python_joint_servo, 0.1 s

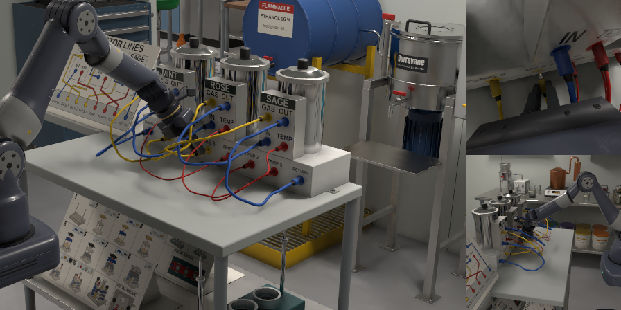R joints -8 47 74 -40 40 31, 676 -5 48, 45 -35 -82, -2 -92 38, 13. Torso joints 489. Base. Camera -716 -1407 703, 70 64 -32, 68 -73 2
arm.servo_j([-0.141, 0.828, 1.289, -0.692, 0.698, 0.536])
arm.gripper.move(0.013)
torso.move(0.489)
base.move(0.000, 0.000, 0.000)

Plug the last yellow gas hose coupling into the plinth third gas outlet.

arm.servo_j([-0.137, 0.861, 1.216, -0.636, 0.752, 0.482])
arm.gripper.move(0.000)
